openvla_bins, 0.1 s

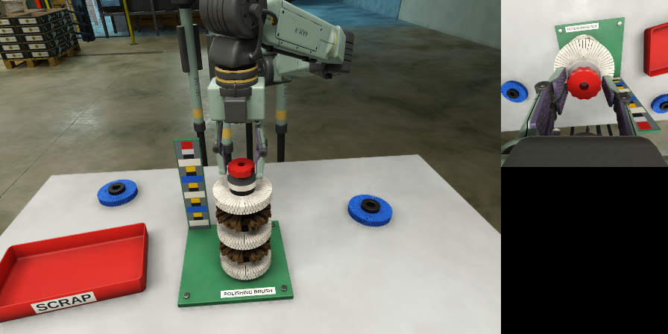R -17 -5 549, 2 84 54, -100 0 5, 52. Base. Camera 563, -3 -84 -54

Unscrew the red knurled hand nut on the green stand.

128 128 128 128 124 126 26 128 128 128
